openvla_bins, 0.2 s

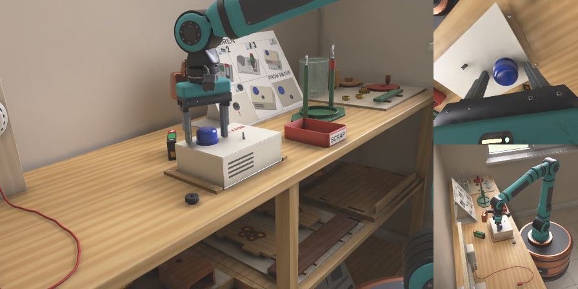R -22 -22 881, 6 94 33, -91 18 -36, 75. Camera 358, -6 -94 -33

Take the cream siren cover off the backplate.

128 128 128 128 128 128 91
